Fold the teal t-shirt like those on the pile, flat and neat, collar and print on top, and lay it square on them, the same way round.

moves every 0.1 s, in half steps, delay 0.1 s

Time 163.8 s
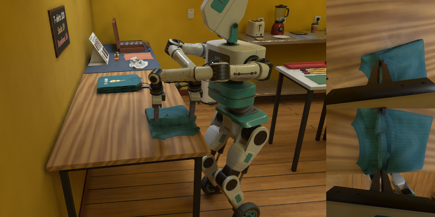C524 R537664591497598522495478597006e514582645 L489664581497598521494479597008e560587539

R501522492502500500500 L503522492502500500500
R500512496 L501514494
R500506498
hold
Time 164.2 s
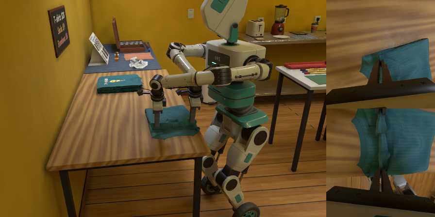C524 R537670588497597524495476597006e516586641 L489670579497597524494476597008e561590537

hold
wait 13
R500502500500500500519 L500502500500500500516
L500504500500500500517
R500504500 L500506500
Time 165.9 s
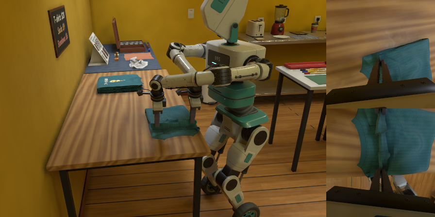C524 R537670588497597524495476597006e516586641 L489670579497597524494476597008e561590537

R500506498498500502511 L500508498498500500519
R500510498496500501500 L500508498496502500500
R500510498496500500500 L500510498496502500500
R501510494494500499500 L501512494494500499500
